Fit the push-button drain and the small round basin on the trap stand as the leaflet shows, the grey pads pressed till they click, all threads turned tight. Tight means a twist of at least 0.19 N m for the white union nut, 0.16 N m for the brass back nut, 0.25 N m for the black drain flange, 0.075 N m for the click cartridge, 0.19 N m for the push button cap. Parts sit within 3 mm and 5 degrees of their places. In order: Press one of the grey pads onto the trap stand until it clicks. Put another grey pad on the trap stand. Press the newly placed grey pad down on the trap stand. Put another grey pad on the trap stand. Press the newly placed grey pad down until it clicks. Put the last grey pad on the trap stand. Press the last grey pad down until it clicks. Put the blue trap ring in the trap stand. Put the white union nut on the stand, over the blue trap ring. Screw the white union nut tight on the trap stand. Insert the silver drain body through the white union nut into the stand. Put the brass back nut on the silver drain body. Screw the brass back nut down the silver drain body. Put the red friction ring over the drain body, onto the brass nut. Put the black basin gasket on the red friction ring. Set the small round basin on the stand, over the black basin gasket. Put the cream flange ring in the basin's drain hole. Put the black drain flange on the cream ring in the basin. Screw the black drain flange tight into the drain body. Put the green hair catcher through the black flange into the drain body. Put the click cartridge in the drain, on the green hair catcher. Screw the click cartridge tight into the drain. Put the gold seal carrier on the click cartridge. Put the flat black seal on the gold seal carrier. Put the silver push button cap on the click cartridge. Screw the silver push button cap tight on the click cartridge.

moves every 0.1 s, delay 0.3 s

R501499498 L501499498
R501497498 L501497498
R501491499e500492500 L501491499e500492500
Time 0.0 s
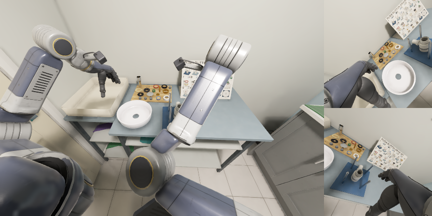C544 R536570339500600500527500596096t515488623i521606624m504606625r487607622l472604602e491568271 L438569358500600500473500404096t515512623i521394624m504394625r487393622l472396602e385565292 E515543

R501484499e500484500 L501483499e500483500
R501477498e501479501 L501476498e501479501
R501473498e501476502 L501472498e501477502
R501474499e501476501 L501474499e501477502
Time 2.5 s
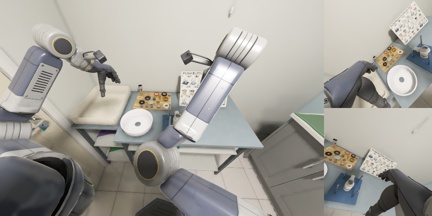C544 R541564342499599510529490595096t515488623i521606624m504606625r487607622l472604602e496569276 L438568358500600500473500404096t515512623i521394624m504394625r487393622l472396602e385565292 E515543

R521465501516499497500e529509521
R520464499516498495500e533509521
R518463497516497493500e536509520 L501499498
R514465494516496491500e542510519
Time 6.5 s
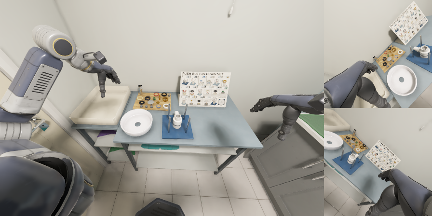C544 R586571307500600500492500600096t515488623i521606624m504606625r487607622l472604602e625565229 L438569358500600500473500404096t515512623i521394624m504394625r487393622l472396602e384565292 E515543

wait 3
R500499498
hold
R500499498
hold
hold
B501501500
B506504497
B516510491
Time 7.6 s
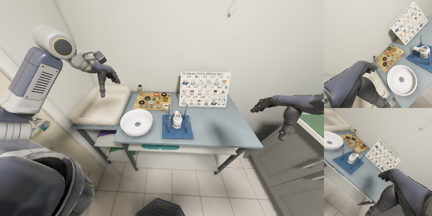C544 R586571307500600500492500600096t515488623i521606624m504606625r487607622l472604602e625565228 L438569358500600500473500404096t515512623i521394624m504394625r487393622l472396602e384565292 E515543

B527517485
B537522481
B545527478
B550530474
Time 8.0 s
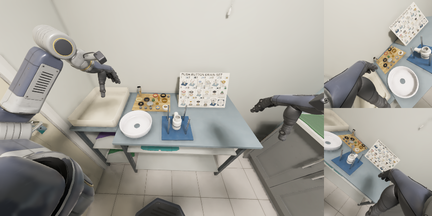C543 R586570307500600501492499600096t515488623i521606624m504606625r487607622l472604602e625565230 L438568359500600500473500404096t515512623i521394624m504394625r487393622l472396602e384565292 E515543

B553532472
B553532472
B551531473
B548528475
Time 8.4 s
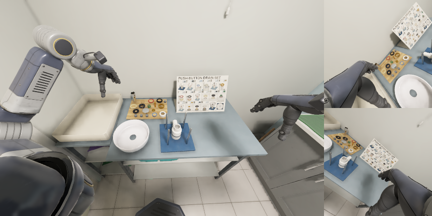C544 R587571307500600500492500600096t515488623i521606624m504606625r487607622l472604602e626565227 L438569358500600500473500404096t515512623i521394624m504394625r487393622l472396602e385565287 E515543

B542525479
B533520483
B524515487
B513508493
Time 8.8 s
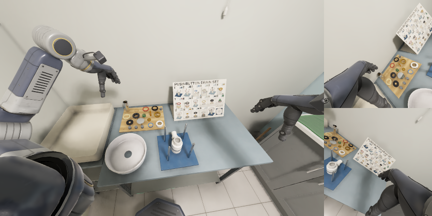C544 R586571306500600500492500600096t515488623i521606624m504606625r487607622l472604602e626565226 L438569358500600500473500404096t515512623i521394624m504394625r487393622l472396602e385565287 E515543

hold
R501499495
hold
hold
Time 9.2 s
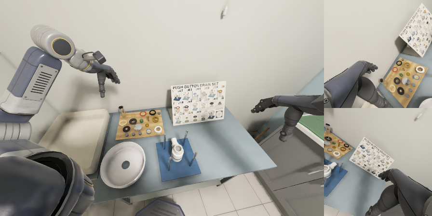C544 R586571305500600500492500600096t515488623i521606624m504606625r487607622l472604602e626565226 L438569357500600499473499404096t515512623i521394624m504394625r487393622l472396602e385565290 E515543

hold
hold
hold
hold
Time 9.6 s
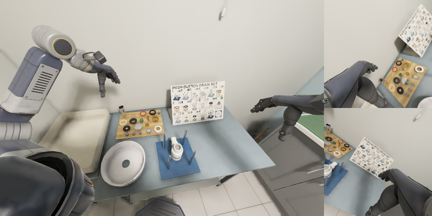C544 R586571307500600500492500600096t515488623i521606624m504606625r487607622l472604602e625565229 L438568358500600500473500404096t515512623i521394624m504394625r487393622l472396602e384565292 E515543

hold
hold
E499505
E496519
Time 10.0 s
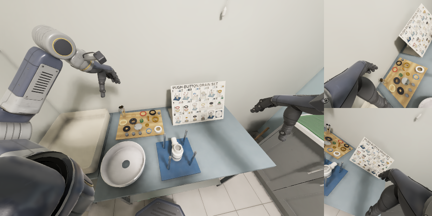C544 R586571306500600500492500600096t515488623i521606624m504606625r487607622l472604602e625565228 L438569358500600500473500404096t515512623i521394624m504394625r487393622l472396602e384565292 E515543

E492532
E492534
hold
hold
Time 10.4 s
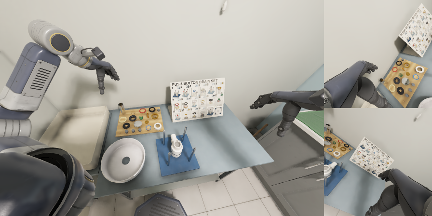C546 R586570308500600500491500600096t515488623i521606624m504606625r487607622l472604602e625564230 L436568358500600500474500403096t515512623i521394624m504394625r487393622l472396602e384564291 E515546

hold
hold
hold
hold
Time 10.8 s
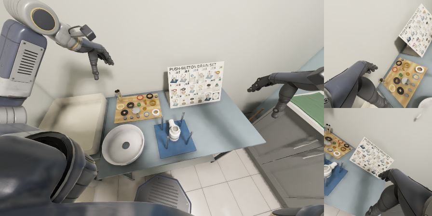C552 R584568311500600500489500599096t515488623i521606624m504606625r487607622l472604602e625562235 L433566358500600500477500403096t515512623i521394624m504394625r487393622l472396602e382562290 E513552

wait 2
Li501500500r500507501l500501501
Li502500500m501500500r500533498l501518507
Li502500500m502500500r502562474l505549500
Lr502555453l507563474
Lr503532452l505544454
Li501500500r502508472l503516459
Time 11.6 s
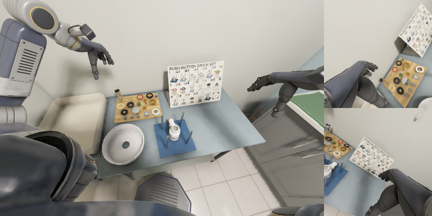C552 R584568311500600500489500599096t515488623i521606624m504606625r487607622l472604602e625562235 L433566358500600500477500403096t515512623i522395624m504394625r487415622l472406607e382562290 E513552

Lr500501491l500500481
Lr500500494l501500494
Rm500499500 Lr500499495l501500497
Ri498500500m500488501r500494501l500499500 Lr500500498
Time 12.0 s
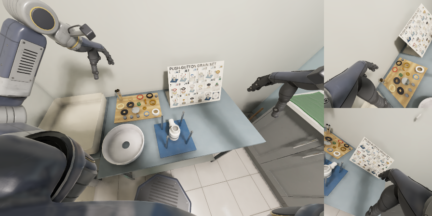C552 R584568311500600500489500599096t515488623i521606624m504606625r487607622l472604602e625562235 L433566358500600500477500403096t515512623i524395624m506394625r490461571l478461564e382562290 E513552

Ri496500500m500457488r500467498l502482507 Lr500500499l500500499
Ri495500500m501442464r502438474l505451500
Rm502455454r502444453l507437475
Ri498500500m502479465r503468451l505455452
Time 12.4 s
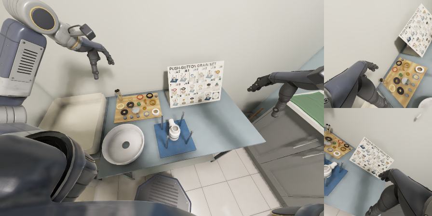C552 R584568311500600500489500599096t515488623i520606624m504599626r488603622l472603603e625562235 L433566358500600500477500403096t515512623i524395624m506394625r490460567l479461560e382562290 E513552

Rm501495485r502493472l503483461
Rm501498493l500501481
Rm500500495r500500498l501500496
R497508502499500506500t500507501i500493501r500500496l501500496 L506508502500499500500t500493501i500511501m500508500
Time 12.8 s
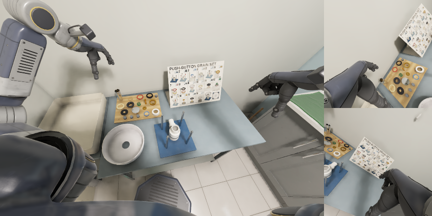C552 R584568311500600500489500599071t515488623i516604624m506544580r490540574l479537571e625562235 L433566358500600500477500403096t515512623i524395624m506394625r490460567l479461560e382562290 E513552

R491527508497499520500t500512501i500489501 L519526508500498500500t500488501i500515501m500512500
R486541513495498530500t500513501i500488501 L530540513500497500500t500488501i500514500m500512500
R485546515495498533500t500513500i500487500e484559500 L534544514500497500500t500487500i500511500m500512500e513518514
R484547515495498533500t500513500i500486500e479558497 L534543514501497500500t500487500i500512500m500512500e514517514
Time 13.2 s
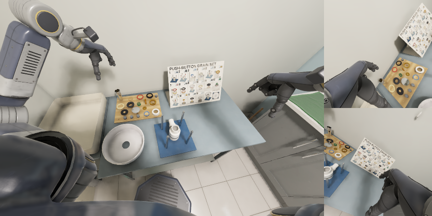C552 R582571313492600499489500599066t515492624i516601625m506544574r490540568l479538561e625564235 L435569359500600500478500403094t515509624i524401625m506398625r490460566l479461560e383563291 E513552

R484546513495499533500t500513500i500487500 L532543513501496500500t500487500i500513500m500512500e515518516
R483546513495499533500t500505500i500497500 L530542514501496500500t500488500i500512500m500512500e518518517
R482547514495498532500t501515499i501486499m500500498r500501498l500501499 L529541518500497500500t500489500i500505500m500512500e520517518
R482549514495498532500t500503500i500496500m500499500r500501499l500501500 L528541522500497500500t500491500i500505500m500505500e522516519
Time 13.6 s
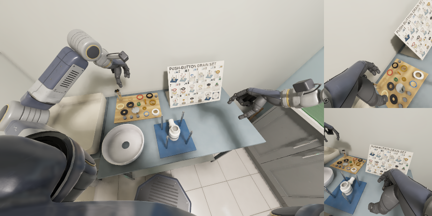C552 R573591319445583490485502599040t515508624i516584625m506544574r490540567l479539560e618589235 L450588365500600499482500402061t515492624i524418625m506414625r490460566l479461560e387571296 E513552

R482549514495499532500t499503500i499497500m500500501 L527540526501497500500t500498500m500505500e524515519
R483547513495499530500t499498500m500500501l500500501 L525539529501497500500t500497500e526513519
R485543510496499524500 L523537532501497500500t500496499i500503499m500504499r500499499l500500499e528511519
R490533505497499516500 L522536534501497500500t500499500i500501500m500502500r500499500l501500500e531510519
